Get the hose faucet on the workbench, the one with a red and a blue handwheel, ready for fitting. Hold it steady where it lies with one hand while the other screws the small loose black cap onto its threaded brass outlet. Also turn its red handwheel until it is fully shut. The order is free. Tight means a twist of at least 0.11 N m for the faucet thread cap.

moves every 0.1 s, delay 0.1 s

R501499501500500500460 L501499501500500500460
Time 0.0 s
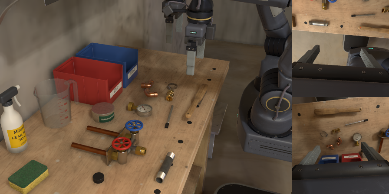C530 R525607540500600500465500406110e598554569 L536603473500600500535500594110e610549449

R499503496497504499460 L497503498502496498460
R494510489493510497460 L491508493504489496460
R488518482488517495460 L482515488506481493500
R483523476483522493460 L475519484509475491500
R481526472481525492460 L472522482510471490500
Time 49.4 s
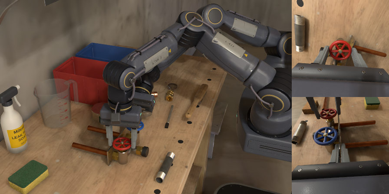C530 R485666482469550419406500535004e561597566 L483660452500600500403500526059e535589510

L501499500500556500500
L501499500500556500500e505488492
L501499500500556500500
L501499501500556500500e505488490
L501499501500557500500
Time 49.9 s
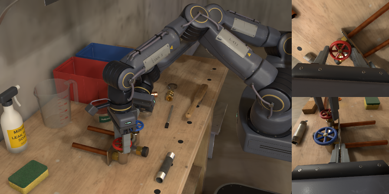C530 R485665482469550419406500535004e561597566 L483660452500600500469500595059e537582505

L501499501500556501500e505487488
L501499501500557501500
L502499501500556500500e505489486
L502499501500556500500
L502499501500557500500e505490485
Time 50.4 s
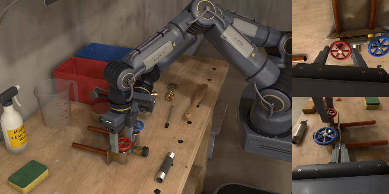C530 R485665482469550419407500535004e561596566 L483660452500600499562501578059e540575499

L502499501500551500500
L502499501500541500500
L502499501500535500500
L502499501500532500500e501497491
L502499501500533500500
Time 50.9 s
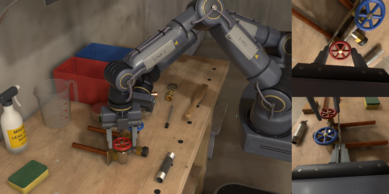C530 R485665482469550419406500535004e561596566 L483660452499600499599501511059e543569492

L502499501500532499500
L502498500500523500500
L502498500500511500500
hold
hold
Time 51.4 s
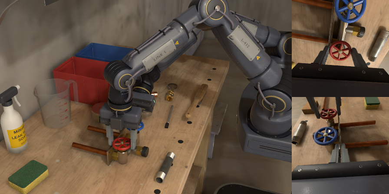C530 R485665482469550419407500536004e561596566 L483660452500600500597500474059e545568488

R501499501500500500518 L502499501500501500518
hold
hold
hold
L501498500
hold
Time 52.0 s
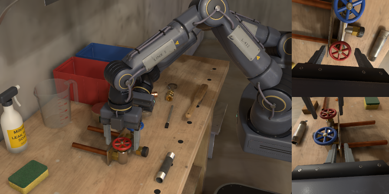C530 R485665482469550419407500536022e561596566 L483660452500600500596500473077e545567488

R502499501 L501497500
R504497506 L501491500
R506494512 L502482501e504496503
R508492518 L505472502
R509490521 L509467504
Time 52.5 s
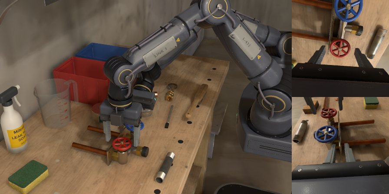C530 R486664485469550419407500536022e561595568 L483655452500600500596500473077e546566488

R510486523 L515463504
R510479522 L519463504
R509473521 L519467504e522484501
R509470520 L515475504e516489502
R507474517 L508487503e507496502
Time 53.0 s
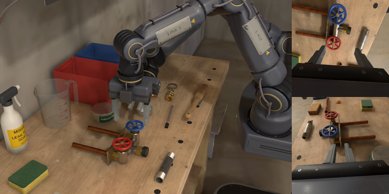C530 R491655496469550419407500536022e566585577 L490638454500600500596500473077e557557488

R505480513
R504490506 L501499500
R502496502
hold
hold
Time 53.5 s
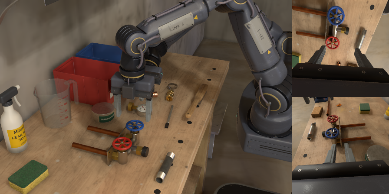C530 R492648500469550419407500536022e570579580 L491636454500600500596500473077e559556488

hold
hold
hold
hold
hold
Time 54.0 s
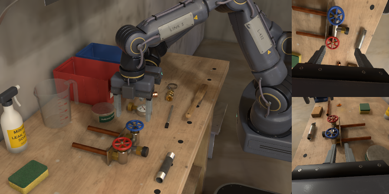C530 R492648500469550419407500536022e570579580 L491636454500600500596500473077e559556488

hold
hold
hold
hold
hold
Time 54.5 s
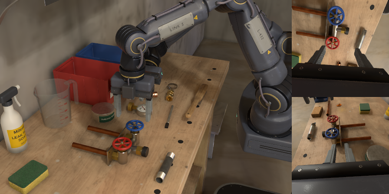C530 R492648500469550419407500536022e570579580 L491636454500600500596500473077e559556488

done
